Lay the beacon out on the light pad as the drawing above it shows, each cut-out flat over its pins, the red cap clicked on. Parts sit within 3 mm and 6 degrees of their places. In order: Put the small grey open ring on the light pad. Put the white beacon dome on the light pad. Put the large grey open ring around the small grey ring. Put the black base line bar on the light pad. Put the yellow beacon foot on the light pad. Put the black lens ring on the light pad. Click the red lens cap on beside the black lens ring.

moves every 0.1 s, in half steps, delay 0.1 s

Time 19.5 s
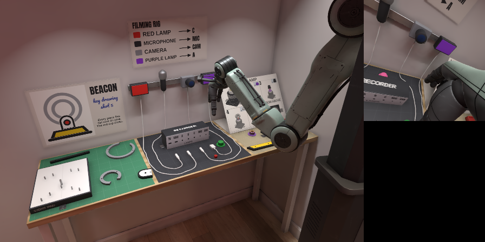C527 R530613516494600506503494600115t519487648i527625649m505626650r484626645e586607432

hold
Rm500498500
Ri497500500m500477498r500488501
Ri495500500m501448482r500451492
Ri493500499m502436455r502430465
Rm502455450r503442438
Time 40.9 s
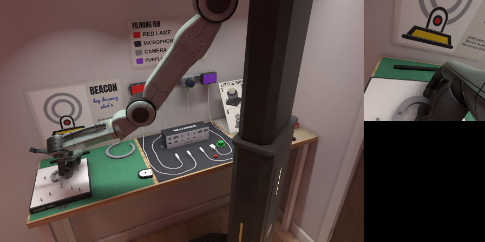C527 R361667469470595505506497600009t522535629i524573631m508554579r486550570e460582441

R500484500500498500500t500502500m500499506r500499506
R504470499502492501500t500503500m500500507r500499506
R509460499504486501500m500500506r500499505
R513460498508478502500i500500499
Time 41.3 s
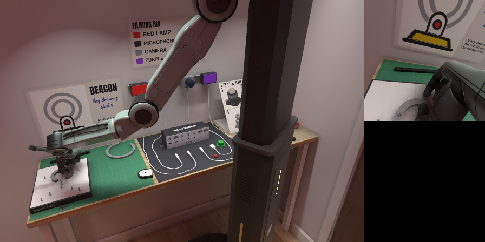C527 R361663469470595504503496600007t522537629i524574631m508553585r487549576e463585441

R520464498510470503500t500498500i499502499
R524470497511466504500t500495500i499506500m500500501r500500501
R524474497513466504500t500491500i499509500
R524480497513466504500t500490500i499510500
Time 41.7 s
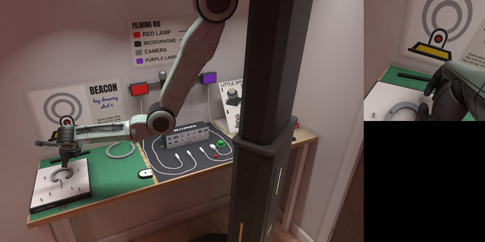C527 R365654469468595504483490598010t522536629i523577630m508552589r487548579e478593442

R524482497514464502500t500489502i499510501
R527484496514464502500t498489507i498510507
R527486496514466502500t497489512i497510512
R527488496514466502500t497493512i498507512
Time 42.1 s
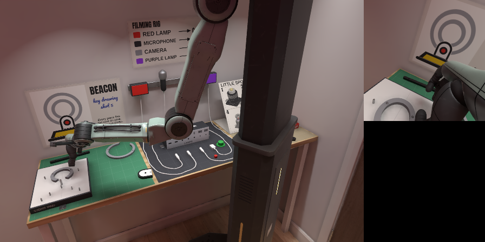C527 R371650468464593505455478586032t521521634i521592636m508552589r487549580e496599444

R527490496514466502500t498495508i499504507
R527492496512466502500t500498503
R528492497513466500500t499501500
R528492497515466500500t500501500
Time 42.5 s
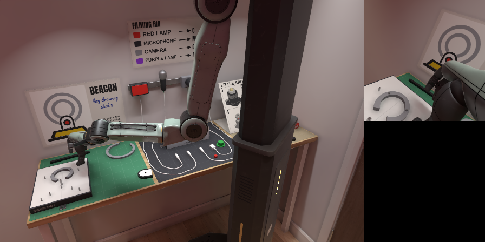C527 R376647467463593505437470571042t519514644i519598645m508552589r487549580e505601445

R528492497515466500500t501499500
R527494494515466500500
R527496494515468499500
R528496497513468498500
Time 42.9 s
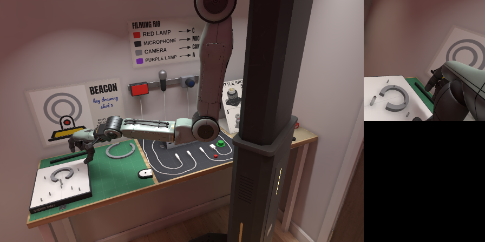C527 R383646466461592506419463545042t520514644i519598645m508552589r487549580e518602445

R529498495513468498500
R528498497513468498500
R528498497513468498500
R528500497513470498500
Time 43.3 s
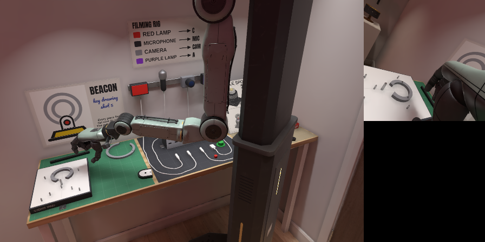C527 R388645465461592507411461523042t520514644i519598645m508552589r487549580e523602444

R527502494514470496500
R529502495512468495500
R531502495512466495500
R531502495514466496500
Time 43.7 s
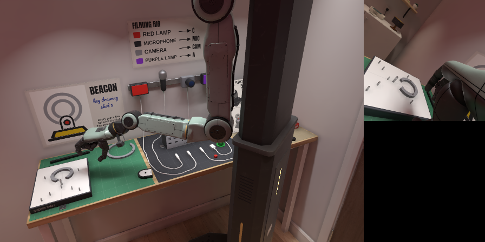C527 R395645464461592507408462498042t520514644i519598645m508552589r487549580e528602443

R533504496514466496500
R533504496514466496500
R533504496512466495500
R535506496513464494500
